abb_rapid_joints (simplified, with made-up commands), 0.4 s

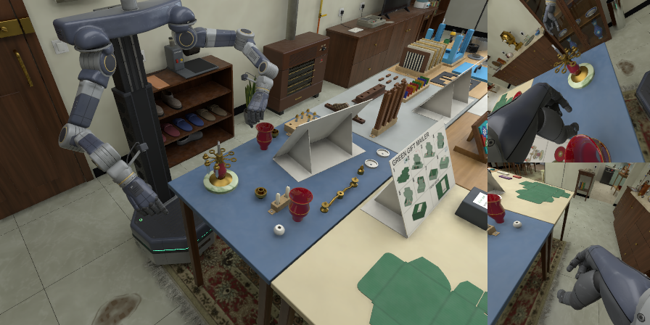R joints 64 47 -60 74 58 -63 10, 548 -360 153, 7 40 -91, 98 -20 -1, 24, tips 15 19 124, 15 74 125, 7 44 74, -10 40 66, -21 39 59. L joints 61 78 -98 83 113 -59 -62, 459 218 171, 2 -2 -100, -28 96 -3, 12, tips 15 -27 124, 15 -66 125, 7 -43 74, -10 -40 66, -22 -39 60. Torso joints 646. Base. Camera 1230 -719 917, -52 58 -63, 75 66 0
T_ROB_R: MoveAbsJ [64.5,47.4,-59.8,74.1,58.1,-62.5,10.1], v10, fine, tool0;
T_ROB_R: g_MoveTo 24.5;
T_ROB_R: Set_thumb [14.7,19.2,124.3];
T_ROB_R: Set_index [15.2,73.7,125.1];
T_ROB_R: Set_middle [6.5,43.6,73.8];
T_ROB_R: Set_ring [-10.0,40.4,66.0];
T_ROB_R: Set_little [-21.1,39.5,59.3];
T_ROB_L: MoveAbsJ [60.7,77.8,-98.4,83.3,112.5,-58.6,-61.7], v10, fine, tool0;
T_ROB_L: g_MoveTo 12.3;
T_ROB_L: Set_thumb [15.3,-27.4,124.2];
T_ROB_L: Set_index [15.1,-66.1,125.5];
T_ROB_L: Set_middle [6.7,-43.1,73.9];
T_ROB_L: Set_ring [-9.8,-40.1,65.7];
T_ROB_L: Set_little [-21.6,-39.3,59.6];
Set_torso [645.6];
Set_base [0.0,0.0,0.0];

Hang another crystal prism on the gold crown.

T_ROB_R: MoveAbsJ [64.5,47.3,-59.8,74.0,58.0,-62.4,10.1], v10, fine, tool0;
T_ROB_R: g_MoveTo 24.1;
T_ROB_R: Set_thumb [14.8,19.2,124.2];
T_ROB_R: Set_index [15.2,74.3,124.9];
T_ROB_R: Set_middle [6.5,43.2,73.7];
T_ROB_R: Set_ring [-10.0,40.5,65.3];
T_ROB_R: Set_little [-20.9,39.5,59.4];
T_ROB_L: MoveAbsJ [70.7,77.6,-99.1,77.8,112.9,-57.4,-61.5], v300, fine, tool0;
T_ROB_L: g_MoveTo 12.0;
T_ROB_L: Set_thumb [15.8,-27.8,124.2];
T_ROB_L: Set_index [15.6,-66.0,125.4];
T_ROB_L: Set_middle [6.6,-42.8,73.7];
T_ROB_L: Set_ring [-9.8,-40.2,65.3];
T_ROB_L: Set_little [-21.2,-39.4,58.9];
Set_base [-0.2,0.1,0.0];
